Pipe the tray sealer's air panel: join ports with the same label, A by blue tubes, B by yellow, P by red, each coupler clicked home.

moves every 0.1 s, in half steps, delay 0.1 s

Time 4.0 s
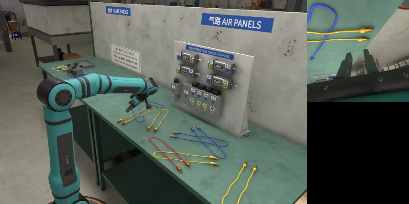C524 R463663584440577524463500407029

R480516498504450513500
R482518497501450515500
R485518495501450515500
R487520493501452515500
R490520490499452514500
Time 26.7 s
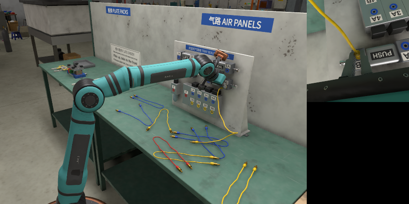C524 R598612553561564547439500579013

hold
hold
hold
hold
hold
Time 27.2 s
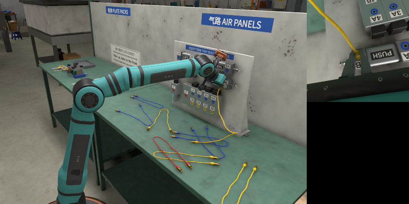C524 R598612553561563547439500579013

hold
hold
hold
hold
hold
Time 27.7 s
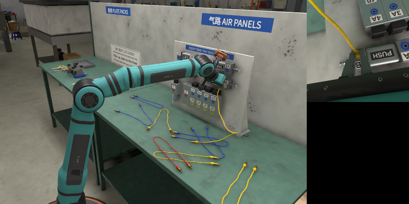C524 R598612553561563547439500579013

hold
hold
hold
hold
hold
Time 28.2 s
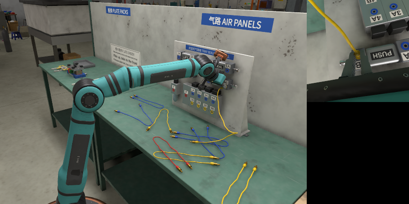C524 R598612553561563547439500579013

hold
hold
hold
hold
hold
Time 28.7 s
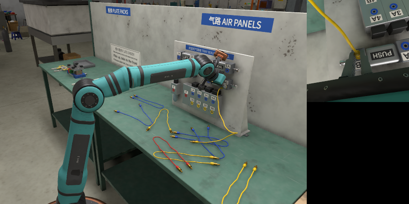C524 R598612553561563547439500579013

hold
hold
hold
hold
hold
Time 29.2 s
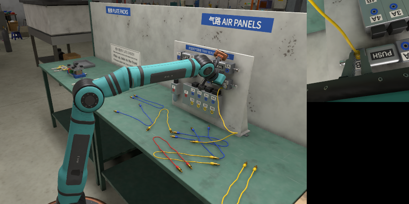C524 R598612553561563547439500579013

hold
hold
hold
hold
hold
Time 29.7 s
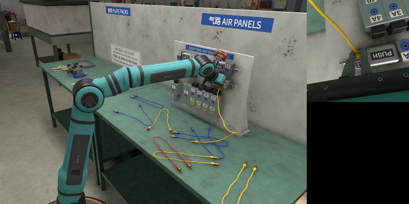C524 R598612553561563547439500579013

hold
hold
hold
hold
hold
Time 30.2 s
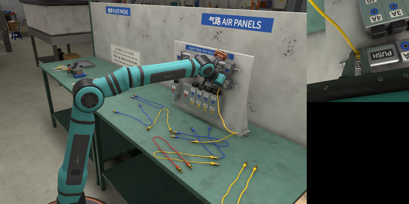C524 R598612553561563548439500579013

hold
hold
hold
hold
hold
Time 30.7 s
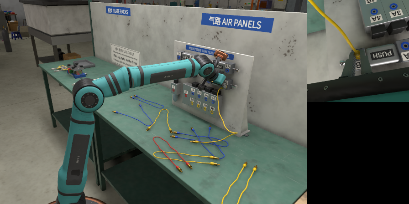C524 R598612553561563548439500579013

hold
hold
hold
hold
hold
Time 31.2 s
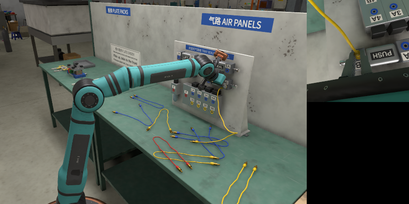C524 R598612553561563548439500579013

hold
hold
hold
hold
hold
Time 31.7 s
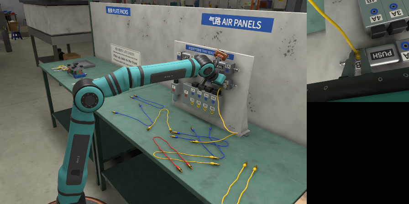C524 R598612553561563548439500579013

hold
hold
hold
hold
hold
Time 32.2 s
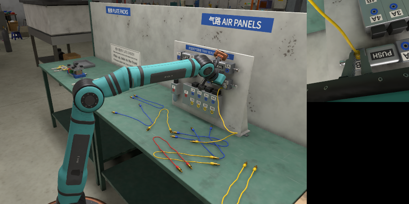C524 R598612553561563548439500579013

hold
hold
hold
hold
hold
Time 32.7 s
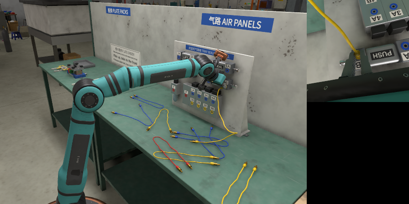C524 R598612553561563548439500579013

hold
hold
hold
hold
hold
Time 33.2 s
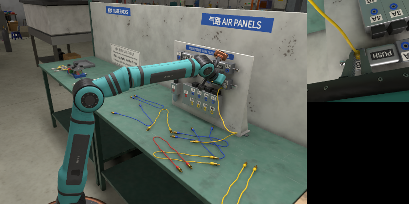C524 R598612553561563548439500579013

hold
hold
hold
hold
hold
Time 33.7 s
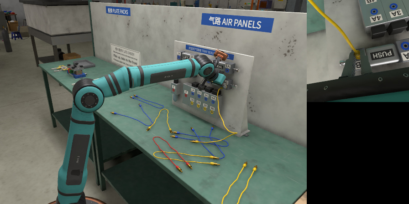C524 R598612553561563548439500579013

hold
hold
hold
hold
hold
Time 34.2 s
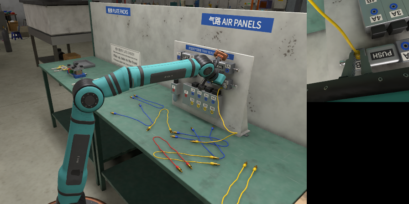C524 R598612553561563548439500579013

hold
hold
hold
hold
hold
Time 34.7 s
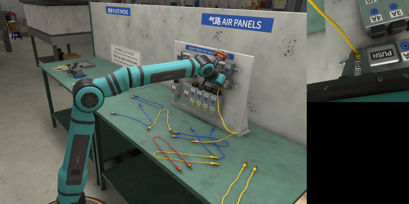C524 R598612553561563548439500579013

hold
hold
hold
hold
hold
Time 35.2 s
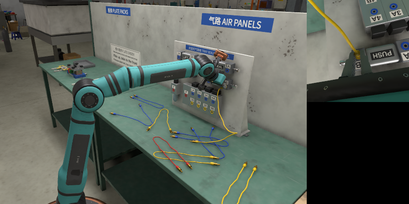C524 R598612553561563548439500579013

hold
hold
hold
hold
hold
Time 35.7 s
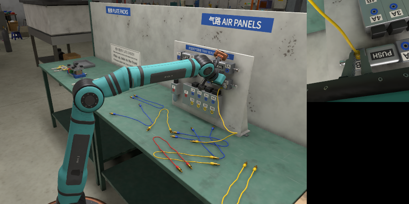C524 R598612553561563548439500579013

hold
hold
hold
hold
hold
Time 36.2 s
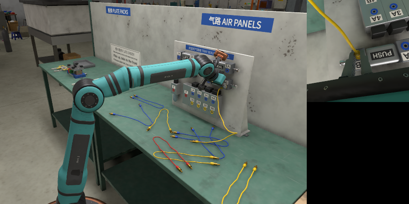C524 R598612553561563548439500579013

hold
hold
hold
hold
hold
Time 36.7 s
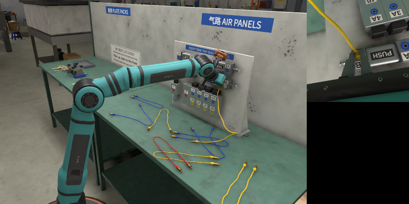C524 R598612553561563548439500579013

hold
hold
hold
hold
hold
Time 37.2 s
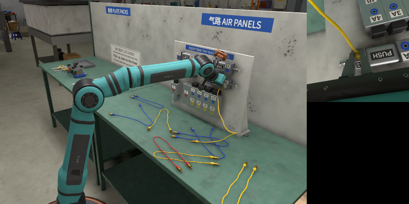C524 R598612553561563548439500579013

hold
hold
hold
hold
hold
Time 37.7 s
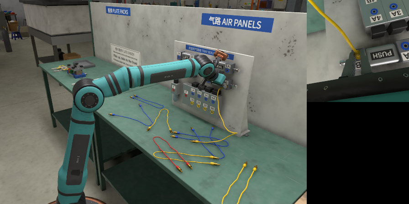C524 R598612553561563548439500579013

hold
hold
hold
hold
hold
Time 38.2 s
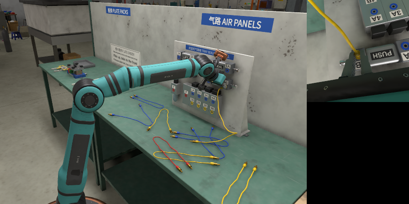C524 R598612553561563548439500579013

hold
hold
hold
hold
hold
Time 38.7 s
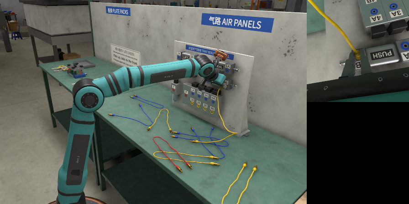C524 R598612553561563548439500579013

hold
hold
hold
hold
hold
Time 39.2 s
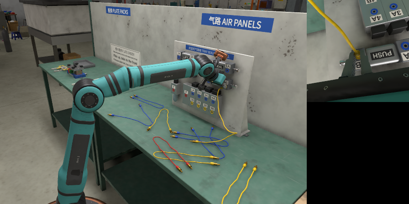C524 R598612553561563548439500579013

hold
hold
hold
hold
hold
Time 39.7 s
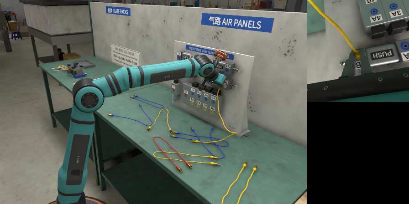C524 R598612553561563548439500579013

hold
R494496497500500500515
hold
hold
hold
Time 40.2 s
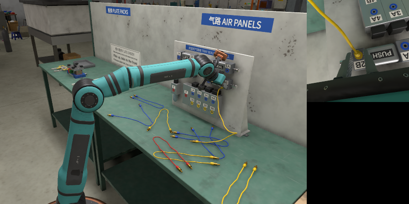C524 R598611553561563548439500579028

R495492495
R483480484
R460462474
R434448463
R409446464500496500500
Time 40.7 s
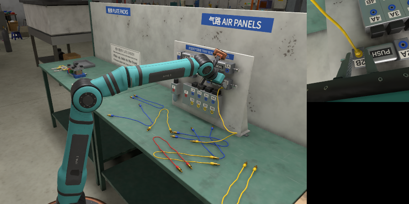C524 R594608550561563548439500579028

R389456475500488500500
R375474493500476500500
R368492510500464500500
R365508523500456500500
R367520534500452502500
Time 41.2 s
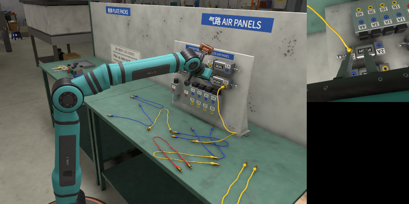C524 R569603548553563557427500568028

R370530542500450502500
R373538547500448502500
R375542549502448500500
R376546552502448500500
R376548552502448502500
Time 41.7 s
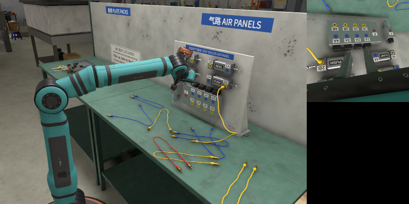C524 R544610557531563571408501539028

R378548552500448502500
R378548552500448502500
R378550552500448502500
R378550552502448502500
R377550550502448502500
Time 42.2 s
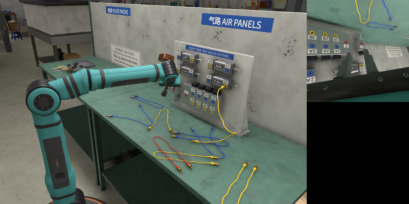C524 R523619566507563577400500509028

R377550548500448502500
R377548548500448500500
R379550548500448500500
R379550548500448502500
R379550548500448502500
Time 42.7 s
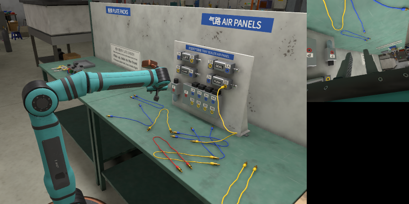C524 R499629576480563575403501474028

R379550546500448502500
R380550544500448502500
R380550544500450502500
R380552542500450502500
R380552542500448502500
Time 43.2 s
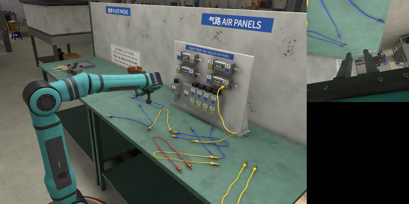C524 R475640585456563564418500443028

R382556541500448502500
R385558539500448502500
R389562538500448502500
R391566536500448500500
R396574533500448500500
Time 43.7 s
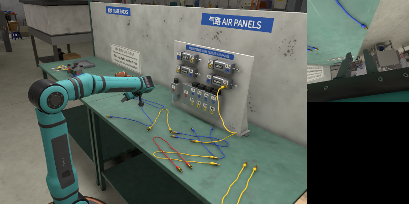C524 R452651593436563544443500418028

R403584528500450502500
R417584521500452502500
R441578513500458502500
R462560505500468500500
R482536501
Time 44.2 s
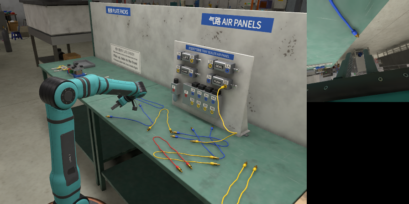C524 R435669598425563520474500404028

hold
R496504497
hold
hold
hold
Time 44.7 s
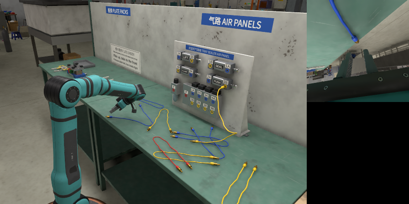C524 R434671598424563517477500403028

hold
hold
hold
R491510496502484500527
R481524492502472500500
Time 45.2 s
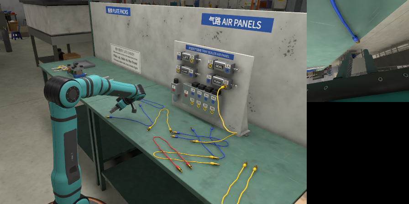C524 R434671598424563517477500403028

R475540493502472500500
R472546495
R478544496
R484536497
R493526497
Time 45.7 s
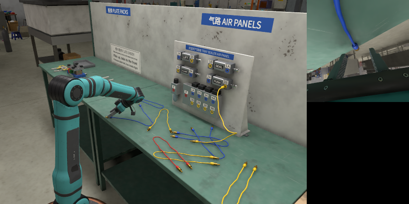C524 R430680598423563508491501400055

R496516497
hold
hold
hold
R498498498500500500460
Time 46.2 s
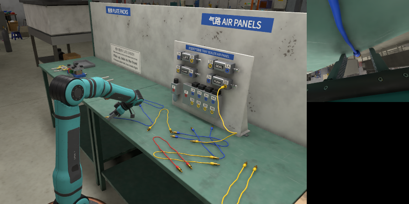C524 R429682597422563508491501400055

R498498498500500500460
R498498498500500500460
R498498498500500500473
hold
hold
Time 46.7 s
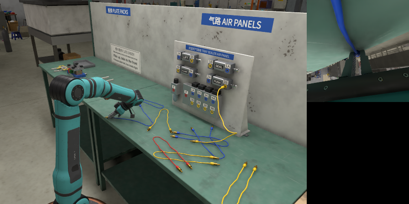C524 R429682597422563507491500400012

hold
hold
hold
hold
hold
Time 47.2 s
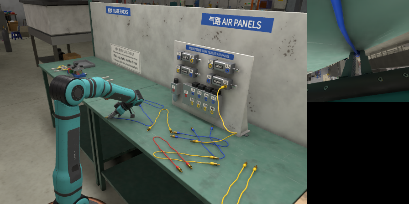C524 R429682597422563507491500400012

hold
hold
hold
hold
hold
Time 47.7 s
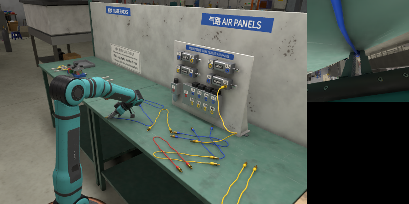C524 R429682597422563507491500400012

hold
hold
hold
hold
hold
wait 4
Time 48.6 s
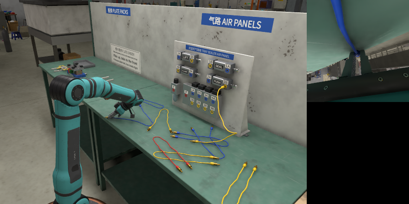C524 R429682597422563507491500400012

hold
hold
hold
hold
hold
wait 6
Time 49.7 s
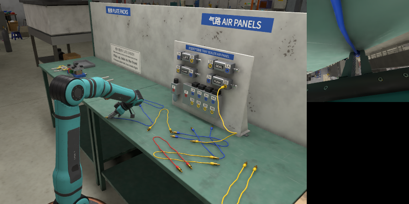C524 R429682597422563507491500400012

hold
hold
hold
hold
hold
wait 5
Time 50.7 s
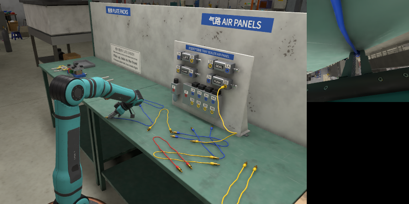C524 R429682597422563507491500400012

hold
hold
hold
hold
hold
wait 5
